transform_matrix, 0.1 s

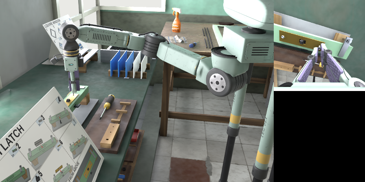R 816 -184 927, 0 0 -100, 6 -100 0, 8. Base. Camera 599 956 1419, -4 -91 -41, -100 4 1
matrix: 0.998 0.059 0.001 0.816 0.059 -0.998 -0.001 -0.184 0.001 0.001 -1.000 0.927; gripper: 0.008
base: 0.000 0.000 0.000

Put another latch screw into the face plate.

matrix: 0.995 0.101 0.000 0.816 0.101 -0.995 -0.001 -0.184 0.000 0.001 -1.000 0.923; gripper: 0.000
